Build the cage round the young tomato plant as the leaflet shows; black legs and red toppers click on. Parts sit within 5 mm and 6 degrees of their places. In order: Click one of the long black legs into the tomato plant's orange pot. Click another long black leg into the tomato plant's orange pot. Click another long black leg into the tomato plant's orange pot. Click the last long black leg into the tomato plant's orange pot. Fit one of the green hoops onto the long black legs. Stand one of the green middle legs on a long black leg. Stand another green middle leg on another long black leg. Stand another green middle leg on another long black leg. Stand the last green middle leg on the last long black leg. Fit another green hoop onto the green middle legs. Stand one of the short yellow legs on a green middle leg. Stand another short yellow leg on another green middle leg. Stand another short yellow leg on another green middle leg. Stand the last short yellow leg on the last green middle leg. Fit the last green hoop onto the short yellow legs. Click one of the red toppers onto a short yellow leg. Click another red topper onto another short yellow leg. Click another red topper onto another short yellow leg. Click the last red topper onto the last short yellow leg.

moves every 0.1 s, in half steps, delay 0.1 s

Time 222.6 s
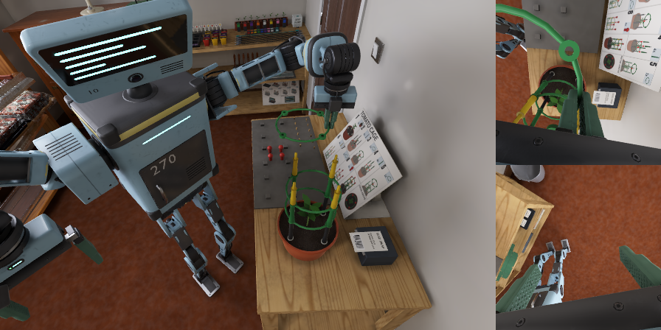C546 R414608287503600498430501428110e344565321 L554630409499600500599501485005e535600480

L513496395498502498500e496478399
L512502399
L514504407500502498500
L512516421
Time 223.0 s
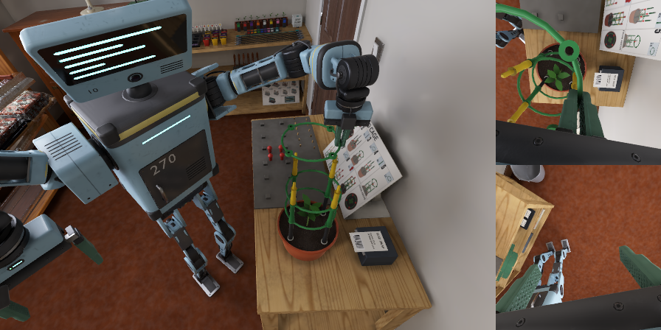C546 R414607287503600498431501428110e344564321 L556629386500600500599500484005e534596457

L509518437
L505522458
L504522480
L502514494
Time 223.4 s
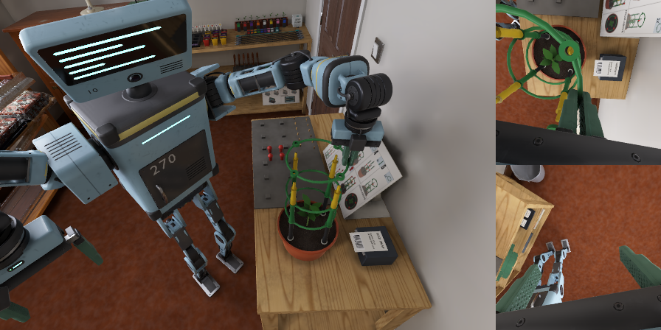C546 R414608287503600498430501428110e344565321 L557633371500600501599500483005e531597442

hold
L500500500
hold
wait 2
L502502500
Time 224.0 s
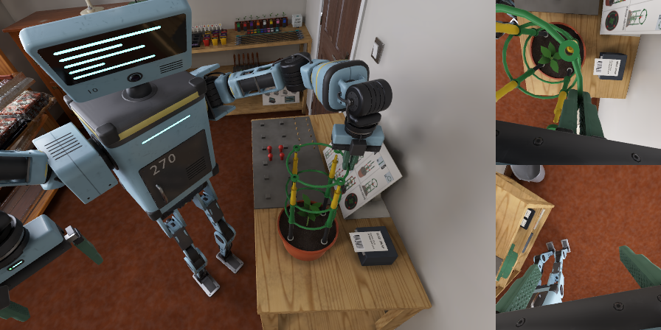C546 R414608287503600498430501428110e344565321 L558635370500600500599500483005e531598441

L502504498
L502508496
L502506498
hold
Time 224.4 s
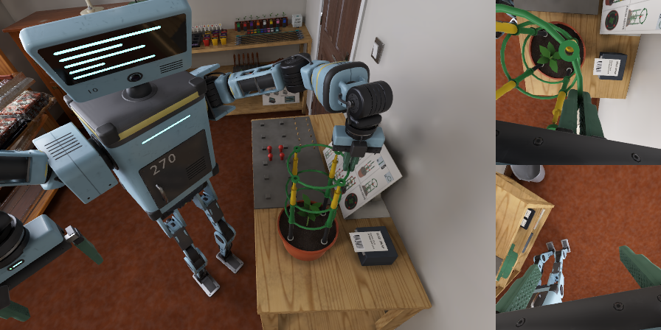C546 R414608287503600498430501428110e344565321 L558636370500600500599500483005e531598441

hold
hold
L498502500
L498506502498502502500
L498508504
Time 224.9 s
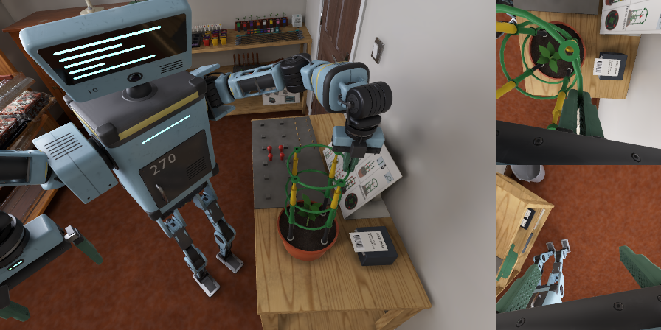C546 R414608287503600498430501428110e344565321 L558636370500600500599500483005e532598441

L498508502
L498508500
L498510500
L500510500
